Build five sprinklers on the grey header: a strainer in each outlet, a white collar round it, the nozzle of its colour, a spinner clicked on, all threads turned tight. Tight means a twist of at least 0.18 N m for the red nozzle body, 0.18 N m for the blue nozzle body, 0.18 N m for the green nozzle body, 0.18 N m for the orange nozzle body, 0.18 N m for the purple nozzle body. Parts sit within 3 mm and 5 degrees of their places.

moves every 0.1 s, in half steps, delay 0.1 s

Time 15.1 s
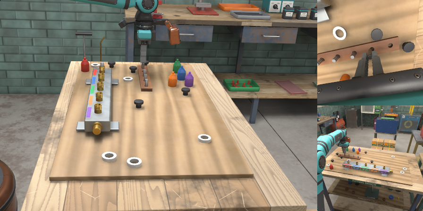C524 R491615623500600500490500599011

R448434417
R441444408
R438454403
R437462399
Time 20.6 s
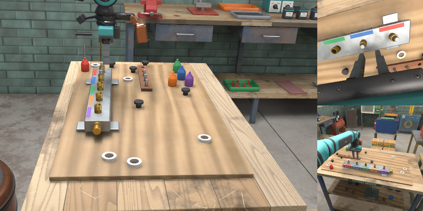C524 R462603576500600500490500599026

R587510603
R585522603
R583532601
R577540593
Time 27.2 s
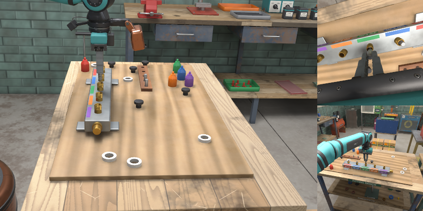C524 R459604548500600500490500599011

R498508500
R498512502
R498512502
R500512502
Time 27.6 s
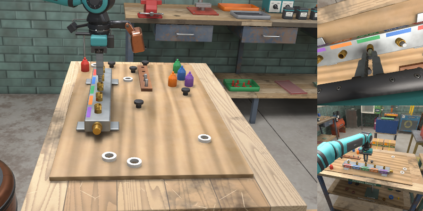C524 R459605548500600500490500599011

R500510500
R498512500
R498512500
R498512502
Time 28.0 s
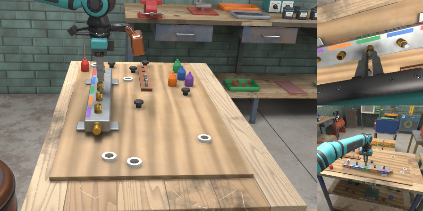C524 R459608548500600500490500599011

R498512502
R498512502
R498510500
R498510500
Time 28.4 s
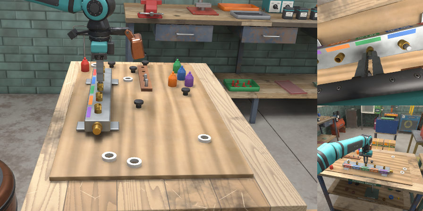C524 R459610548500600500490500599011

R498508500
hold
hold
R498498502
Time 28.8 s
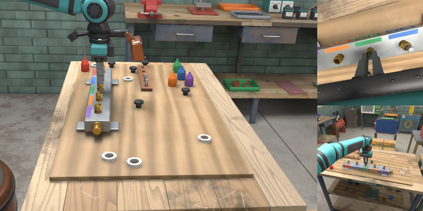C524 R459612548500600500490500599011

hold
R498498502500500500515
hold
hold
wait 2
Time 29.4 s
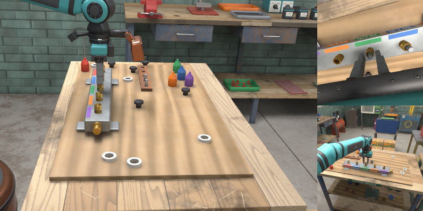C524 R459612548500600500490500599026

R498484502
R499466504
R511448518
R526438537
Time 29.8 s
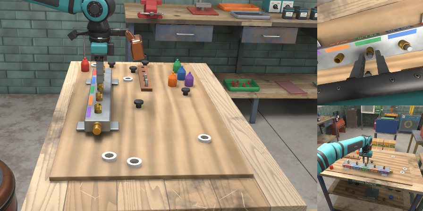C524 R459610548500600500490500599026

R543446563
R558460586
R567482600
R572498605
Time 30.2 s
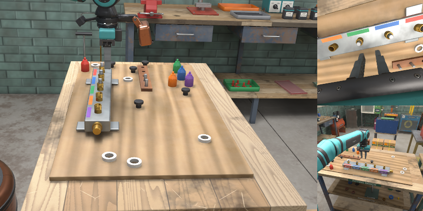C524 R466601557500600500490500599026

R572514605
R571522604
R569530604
R567536600
